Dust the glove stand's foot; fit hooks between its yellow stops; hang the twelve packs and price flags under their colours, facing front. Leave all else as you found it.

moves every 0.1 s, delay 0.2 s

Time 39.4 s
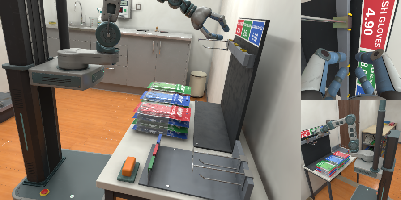C522 R581520502586548482520436426037t500472657i528500658m500528657r472500657e458462509

R489524452
R490525452
R491526452
R492527452
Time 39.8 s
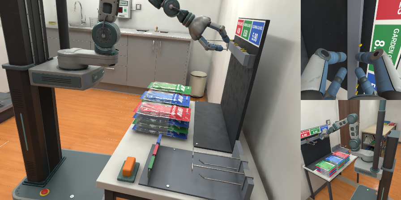C522 R577529481586547482520436425037t500472657i528500658m500528657r472500657e459462499

R493527452
R493527452
R494527453
R495528453
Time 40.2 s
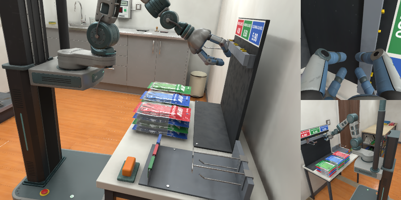C522 R574541461586548482520436425037t500472657i528500658m500528657r472500657e464464487

R495528453
R495528452
R496528453
R497528453501500499500
